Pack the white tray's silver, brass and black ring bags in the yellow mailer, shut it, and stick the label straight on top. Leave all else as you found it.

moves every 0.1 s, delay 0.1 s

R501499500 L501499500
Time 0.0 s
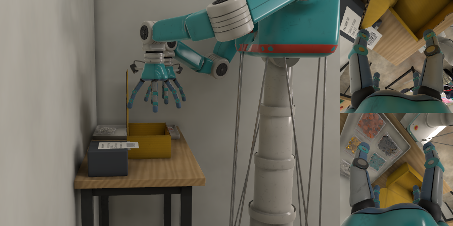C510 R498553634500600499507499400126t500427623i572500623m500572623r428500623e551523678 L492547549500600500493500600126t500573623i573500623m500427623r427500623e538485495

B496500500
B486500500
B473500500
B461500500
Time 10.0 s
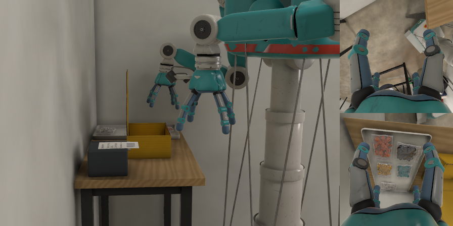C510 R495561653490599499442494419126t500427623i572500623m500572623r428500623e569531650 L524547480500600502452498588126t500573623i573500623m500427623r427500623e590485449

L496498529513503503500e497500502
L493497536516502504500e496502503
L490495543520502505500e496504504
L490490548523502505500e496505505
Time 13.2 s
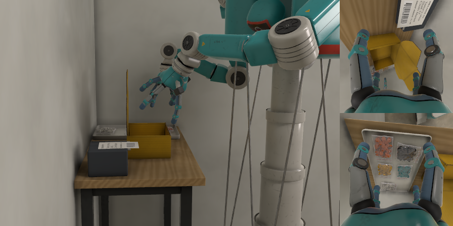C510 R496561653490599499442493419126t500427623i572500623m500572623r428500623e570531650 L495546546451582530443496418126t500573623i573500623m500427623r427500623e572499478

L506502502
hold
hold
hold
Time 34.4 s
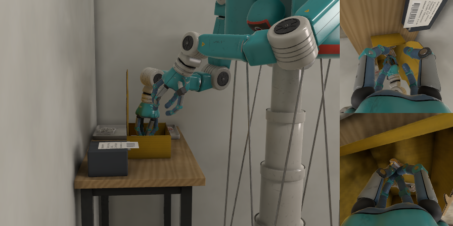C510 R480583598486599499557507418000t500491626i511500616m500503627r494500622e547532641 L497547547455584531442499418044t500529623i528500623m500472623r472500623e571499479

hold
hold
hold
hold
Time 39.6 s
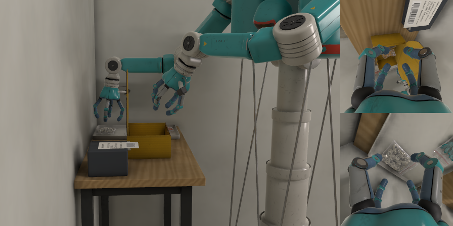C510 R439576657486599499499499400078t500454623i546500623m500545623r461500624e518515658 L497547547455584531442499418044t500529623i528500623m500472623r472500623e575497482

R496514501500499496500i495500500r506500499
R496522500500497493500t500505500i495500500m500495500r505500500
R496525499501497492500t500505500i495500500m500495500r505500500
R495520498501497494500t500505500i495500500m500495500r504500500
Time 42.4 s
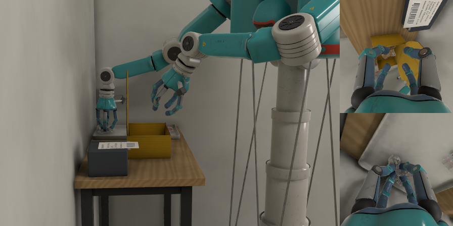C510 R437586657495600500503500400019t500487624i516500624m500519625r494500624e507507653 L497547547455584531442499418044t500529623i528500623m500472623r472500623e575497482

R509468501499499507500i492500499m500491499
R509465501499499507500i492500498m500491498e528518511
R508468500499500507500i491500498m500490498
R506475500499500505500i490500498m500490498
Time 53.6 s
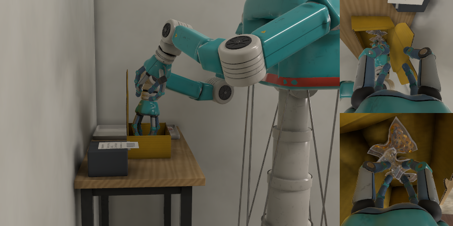C510 R481580591487599490556499417041t500472623i527500623m500527623r476500623e549544632 L482537556456581539443508418044t500529623i528500623m500472623r472500623e543509474

R504469502498499502500t500501500 L472500499
R505460506497499502500t500502500i499500500 L482499499
R504456516494497505500 L492499500
R503458527491495508500e504506517
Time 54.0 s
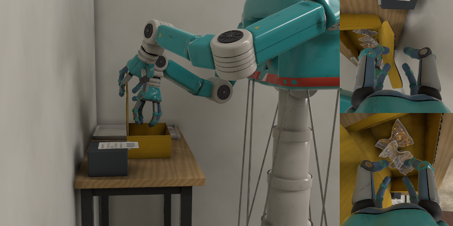C510 R482568592485598487557498418045t500471623i529500623m500529623r471500623e548544633 L471537556456581539443508418044t500529623i528500623m500472623r472500623e539506479

R502462536489495509500e507507522
R500466539489495509500e506505524 L501498500
R499467541489494510500e504502533
R498468541489494510500e500499545
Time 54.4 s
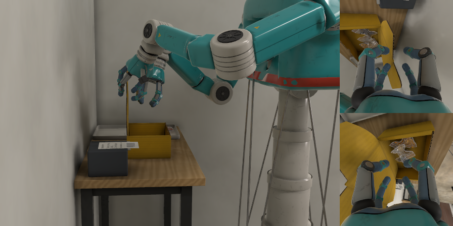C510 R482552606474592472564494423044t500471623i529500623m500529623r471500623e550546642 L471537556456581539443508418044t500529623i528500623m500472623r472500623e538506479

R491470536489495510500e496494549
R483475529490495509500e492488545 L501499500
R471484515494497505500e483482534
R462493503e475480516
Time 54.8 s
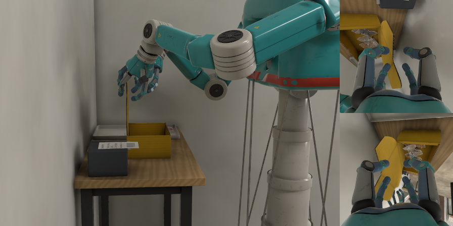C510 R476539622464581454571493430044t500471623i529500623m500529623r471500623e548543661 L471537556456581539443508418044t500529623i528500623m500472623r472500623e538506479

R467498497
R478499496
R489499498
hold
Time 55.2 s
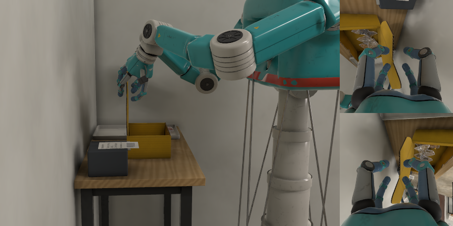C510 R464538621464581454571492430044t500471623i529500623m500529623r471500623e540537664 L471537556456581539443508418044t500529623i528500623m500472623r472500623e538506479

hold
hold
hold
hold
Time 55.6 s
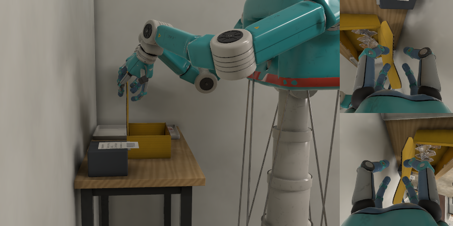C510 R463538621463581454571492430044t500471623i529500623m500529623r471500623e539536664 L471537556456581539443508418044t500529623i528500623m500472623r472500623e539506479

hold
L502498500
hold
hold
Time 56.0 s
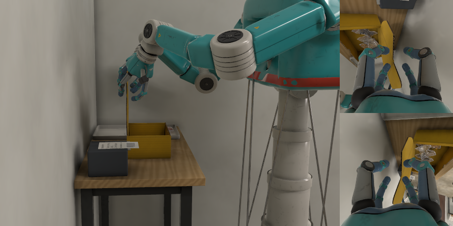C510 R463538621463581454571492430044t500471623i529500623m500529623r471500623e539536664 L471537556456581539443508418044t500529623i528500623m500472623r472500623e539506479

hold
R501504500t500505500i495500500m500495500r505500500 L500505500t500495500i495500500m500505500r505500500
R502510500 L499512500
R502516499t500505500i495500500m500495500r505500500 L500518500t500495500i495500500m500505500r505500500
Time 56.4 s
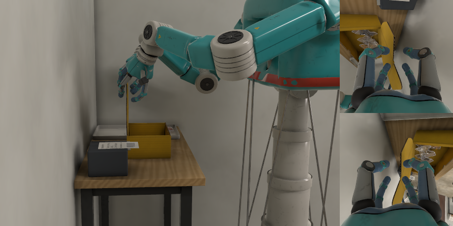C510 R463540621464581454571492430041t500473623i527500623m500527623r473500623e539537664 L471539556456581539443508418040t500527623i527500623m500473623r473500623e539506479

R501519499t500505500i495500500m500494500r505500500 L500520499t500495500i495500500m500505500r505500500
R501516500t500505500i495500500m500495500r505500500 L501517499t500495500i495500500m500505500r505500500
R501510500t500505500i495500500m500494500r505500500 L501510500t500495500i495500500m500505500r505500500
R501504500t500505500i495500500m500494500r505500500 L501504501t500495500i495500500m500505500r505500500
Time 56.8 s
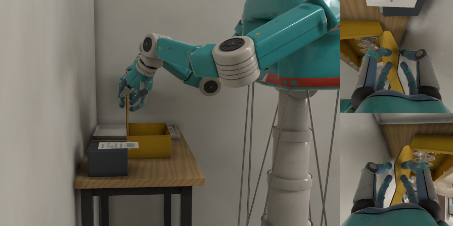C510 R464547620463581454571492430028t500480623i521500623m500521623r479500623e543539664 L471547555456581539443508418029t500521623i521500623m500479623r479500623e540510480

Rt500505500i495500500m500494500r505500500 Lt500495500i495500500m500505500r505500500
R501498500500502499500t500505500i495500500m500494500r505500500 L501499500500498499500t500495500i495500500m500505500r505500500
R502498500500505498500t500505500i495500500m500494500r505500500 L502499500501495498500t500495500i494500500m500506500r505500500
R504498500500509497500t500505500i495500500m500496499r505500500 L504498501501491497500t500495500i494500500m500506500r506500500
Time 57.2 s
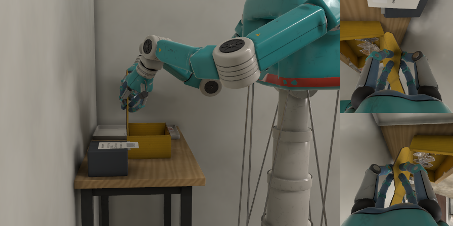C510 R464548620463581455570492429017t500485623i516500623m500516624r484500623e544540664 L471548555456581538445508417018t500515623i516500623m500484623r484500623e541511480

R506499500500512496500t500505500i495500500m500500499r505500500e503505491 L505498502501488496500t500495500i494500500m500506500r506500500
R506499499500515494500t500499500i494500500r506500500e503505488 L506498502501485495500t500500499i494500500m500506500r506500500
R506498498499516493500t500499500i494500500r506500500 L506498503502484494500t500501499i494500499m500501499r506500499
R505498498499514495500i494500500r506500500 L505499503502486495500i494500499
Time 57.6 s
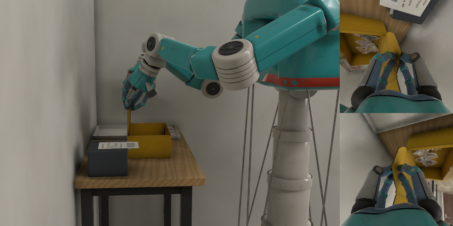C510 R465548620462583461557488419012t500488624i512500624m500514623r488500624e544541661 L472548556455583532459512410012t500513624i511500624m500488624r489500624e540512482

R504499498499511496500i499500499r506500499 L503499502502488496500t500498499i495500499m500502498r503500498
R504499499499510497500t500505498i494500497m500496498r505500497 L503498502502490497500t500492496i491500495m500513494r511500494
R503498498498510497500t500511494i485500491m500486493r514500491 L503498502502491497500t500485493i483500488m500522488r519500488
R503498498498510497500t500517490i477500484m500478487r521500484 L503498503502491497500t500481490i477500483m500528483r525500483
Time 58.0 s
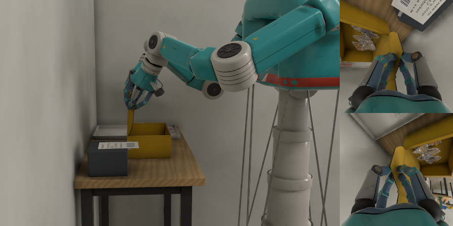C510 R467548620461586467538483409014t500487624i509500624m500515623r492500624e545542658 L474548557455586526479518404012t500513623i507500624m500488624r491500623e540513485

R504498498498509497500t500517490i476500483m500476485r523500483 L503498503502490497500t500483490m500526483
R504498498499509497500i476500483m500478486r523500483 L504499503502490497500
R503498498499510497500m500480487 L503499502502490498500i478500483
R503498498498510497500 L503499502502490498500
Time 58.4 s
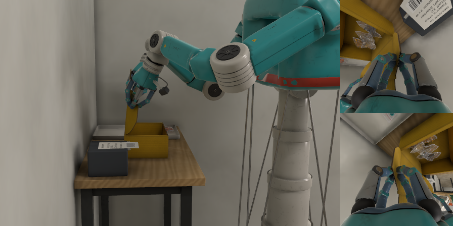C510 R468548619461587469527479406008t500490622i507500623m500511622r493500623e545543655 L475548557456587523492521403006t500510622i506500623m500491623r492500623e540514488

R503498498498510497500 L503499503503491498500
R503498498498510498500 L503499503503491497500
R503498497498509498500e503503489 L503499503502490497500
R504499498497509498500 L503499504502490498500
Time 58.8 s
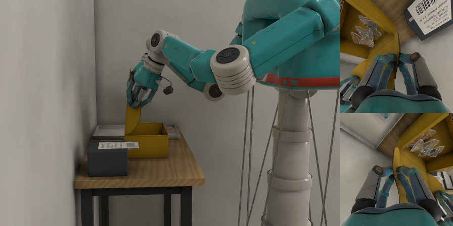C510 R469548618460588473512475404007t500491622i507500623m500511622r494500623e546543652 L476548558456588520506525403005t500510622i506500623m500492623r492500623e540515490

R503498497497510498500 L503498504503491499500
R503498497497510498500 L503498504503491498500
R503498497497510497500 L503499504503490498500
R503499496496512497500 L503499505505487498500
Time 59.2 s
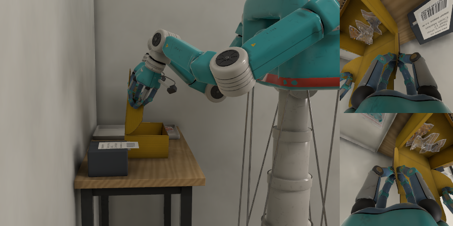C510 R470548617460588475495470405006t500491622i507500623m500510621r494500622e547544647 L476548559457588517522529407005t500510622i506500622m500492623r493500623e541517493

R504498495495516497500 L503498506506484498500
R505498494494518497500 L503498507507483499500
R505499494493518498500t500513492m500482488 L504499508507483500500
R506500494493517500500 L505499508507483501500
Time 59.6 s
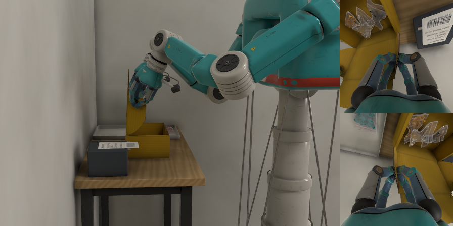C510 R471548616459588478472464411005t500491622i507500623m500510621r494500622e548545642 L477548561455588515544536418004t500510622i506500622m500492623r493500623e542519496

R507500493493515502500 L506500508507484503500t500487492m500522484
R509501493493514504500 L508501508507485505500
R510502494492513506500 L510502508506487507500
R512503495492511509500e534511487 L512504508505490510500
